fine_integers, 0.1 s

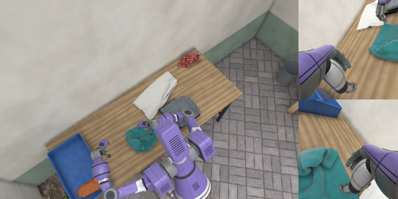R 477 28 139, -1 -1 -100, 84 53 -1, 48, tips 15 16 124, 21 79 126, 4 78 125, -13 79 122. L 511 356 204, -1 1 -100, -77 64 1, 41, tips 15 -19 124, 21 -75 126, 4 -75 125, -12 -75 122. Base. Camera -87 275 1983, 37 -22 -90, -59 -80 -5
47679,2767,13869,-15125,-27470,159,4764,1496,1558,12419,2137,7861,12552,409,7782,12537,-1266,7888,12150,51077,35636,20367,13375,-28330,-159,4086,1494,-1900,12409,2117,-7488,12568,393,-7484,12547,-1235,-7548,12150,0,0,0

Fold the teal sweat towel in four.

48897,6466,12469,-15876,-27129,91,4782,1506,1529,12422,2135,7839,12514,406,7760,12491,-1268,7904,12147,51073,35639,20371,13375,-28331,-138,4087,1506,-1878,12411,2114,-7494,12565,396,-7457,12543,-1232,-7591,12148,-6,17,0
